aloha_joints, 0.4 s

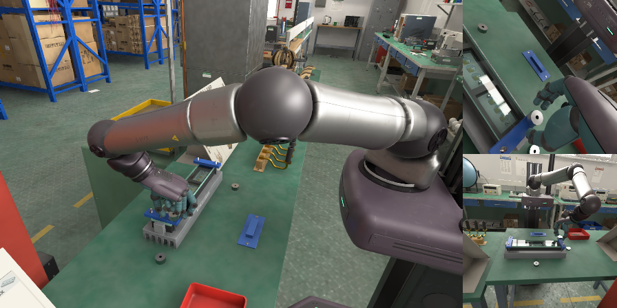R joints -44 75 -56 63 -139 -100 -30, 529 133 917, 0 0 -100, -92 -40 0, 38, tips 15 20 124, 24 74 126, 6 73 125, -10 40 66, -21 39 59. Torso joints 752. Base. Camera 258 587 1376, 24 -84 -49, -95 -30 4
[-0.773, 1.314, -0.974, 1.102, -2.426, -1.747, -0.521, 0.40, 0.015, 0.020, 0.124, 0.024, 0.074, 0.126, 0.006, 0.073, 0.125, -0.010, 0.040, 0.066, -0.021, 0.039, 0.059, 0.752, 0.000, 0.000, 0.000]

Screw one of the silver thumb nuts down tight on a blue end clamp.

[-1.109, 1.335, -1.151, 1.398, -2.569, -1.297, -1.337, 0.40, 0.014, 0.020, 0.124, 0.024, 0.073, 0.126, 0.006, 0.074, 0.125, -0.010, 0.040, 0.066, -0.021, 0.039, 0.059, 0.751, 0.000, 0.000, 0.000]
